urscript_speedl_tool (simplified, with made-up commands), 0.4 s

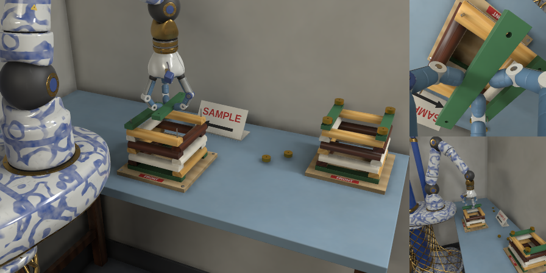R -94 483 1092, -1 100 1, -93 -1 37, 29, tips 0 -25 133, 19 11 131, -17 11 132. Base. Camera 1463, 0 46 89, 100 0 0

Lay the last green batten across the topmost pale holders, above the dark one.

speedl(in_tool([0.022, -0.035, 0.000, -0.01, 0.00, 0.12]), a=5)
rq_move(230)
set_thumb([0.000, 0.000, 0.000])
set_index([0.000, 0.000, 0.000])
set_middle([0.000, 0.000, 0.000])
set_base([0.000, 0.000, 0.000])
